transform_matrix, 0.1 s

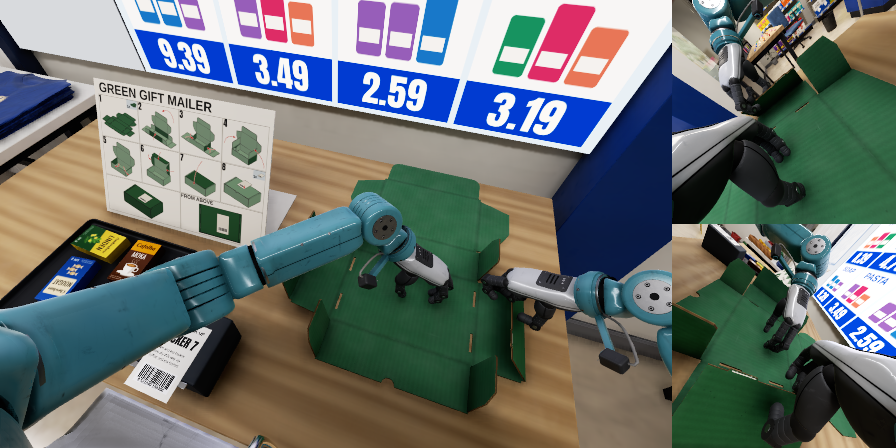R 492 -174 47, 5 11 -99, 40 91 12, 25, tips 16 18 106, 17 73 107, 6 44 74. L 485 -25 17, 0 0 -100, -20 98 0, 42, tips 15 -18 125, 21 -75 125, 4 -75 125. Base. Head 19 50. Camera 144 26 595, 61 21 -77, 33 -94 0
right matrix: -0.915 0.401 0.051 0.492 0.404 0.909 0.107 -0.174 -0.004 0.118 -0.993 0.047; gripper: 0.025; thumb: 0.016 0.018 0.106; index: 0.017 0.073 0.107; middle: 0.006 0.044 0.074
left matrix: -0.979 -0.204 0.004 0.485 -0.204 0.979 0.004 -0.025 -0.005 0.003 -1.000 0.017; gripper: 0.042; thumb: 0.015 -0.018 0.125; index: 0.021 -0.075 0.125; middle: 0.004 -0.075 0.125
base: 0.000 0.000 0.000
head: 0.337 0.874

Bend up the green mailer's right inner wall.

right matrix: -0.925 0.377 0.045 0.493 0.380 0.918 0.116 -0.161 0.002 0.125 -0.992 0.029; gripper: 0.023; thumb: 0.017 0.019 0.107; index: 0.018 0.068 0.107
left matrix: -0.979 -0.204 0.003 0.484 -0.204 0.979 0.002 -0.024 -0.004 0.002 -1.000 0.009; gripper: 0.039; thumb: 0.016 -0.023 0.124; index: 0.022 -0.078 0.126; middle: 0.004 -0.076 0.125
head: 0.340 0.874
